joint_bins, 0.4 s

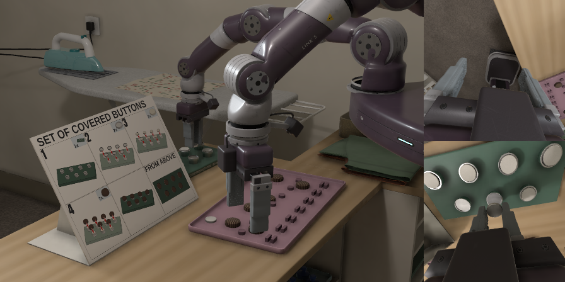R joints 56 79 4 46 0 51 -1, 365 -645 866, -1 1 -100, -82 -57 0, 28. L joints 0 32 29 67 0 52 0, 535 190 1040, 0 0 -100, 0 -100 0, 94. Torso joints 797. Base. Camera 910 1104 1503, -31 -89 -33, -95 33 0

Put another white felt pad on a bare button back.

128 139 126 119 128 128 128 69 128 128 128 128 128 128 128 255 128 128 128 128
